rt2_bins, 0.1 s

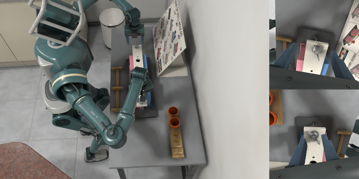R 361 -262 191, 0 0 -100, -100 -9 0, 34. L 423 130 185, 0 0 -100, 97 -23 0, 73. Base. Camera 215 -969 1378, 9 54 -84, 97 -24 -5

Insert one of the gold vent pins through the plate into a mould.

0 134 118 130 128 128 128 177 118 143 134 128 128 128 70 128 128 128
